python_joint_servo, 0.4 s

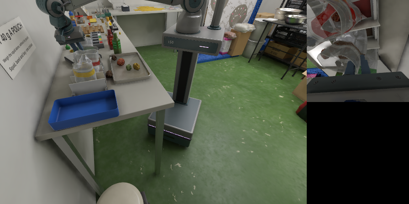R joints 61 79 68 55 103 -98 -47, 533 -432 954, -33 -10 -94, 58 -81 -12, 13. Torso joints 602. Base. Camera 1029 191 1236, -69 -30 -66, -40 92 0
arm.servo_j([1.062, 1.371, 1.185, 0.951, 1.800, -1.702, -0.822])
arm.gripper.move(0.013)
torso.move(0.602)
base.move(0.000, 0.000, 0.000)

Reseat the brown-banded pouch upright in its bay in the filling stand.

arm.servo_j([1.074, 1.379, 1.184, 0.983, 1.804, -1.688, -0.795])
